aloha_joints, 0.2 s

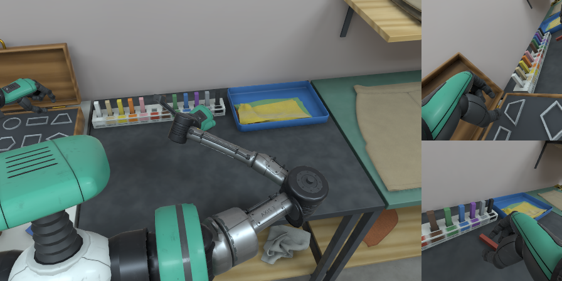R joints 94 73 -68 129 36 -89 113, 592 -293 870, 48 13 -87, 56 -81 19, 14, tips 15 27 124, 15 67 125, 7 43 74, -10 41 66, -21 39 60. L joints 130 54 -106 88 133 -30 -36, 695 143 926, 31 -36 -88, -57 67 -47, 12, tips 15 -28 125, 16 -67 126, 6 -43 74, -10 -40 66, -22 -39 59. Torso joints 92. Base. Camera -183 -200 1593, 69 -13 -72, -18 -98 1
[2.261, 0.951, -1.846, 1.538, 2.321, -0.527, -0.625, 0.13, 0.015, -0.028, 0.125, 0.016, -0.067, 0.126, 0.006, -0.043, 0.074, -0.010, -0.040, 0.066, -0.022, -0.039, 0.059, 1.643, 1.268, -1.181, 2.246, 0.635, -1.557, 1.979, 0.14, 0.015, 0.027, 0.124, 0.015, 0.067, 0.125, 0.007, 0.043, 0.074, -0.010, 0.041, 0.066, -0.021, 0.039, 0.060, 0.092, 0.000, 0.000, 0.000]

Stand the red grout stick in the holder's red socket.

[2.261, 0.951, -1.846, 1.538, 2.320, -0.527, -0.624, 0.13, 0.015, -0.027, 0.125, 0.016, -0.067, 0.126, 0.006, -0.043, 0.074, -0.010, -0.040, 0.065, -0.021, -0.039, 0.059, 1.619, 1.287, -1.170, 2.241, 0.650, -1.581, 2.073, 0.14, 0.015, 0.026, 0.124, 0.015, 0.068, 0.125, 0.006, 0.043, 0.074, -0.010, 0.041, 0.066, -0.021, 0.039, 0.060, 0.092, 0.000, 0.000, 0.000]
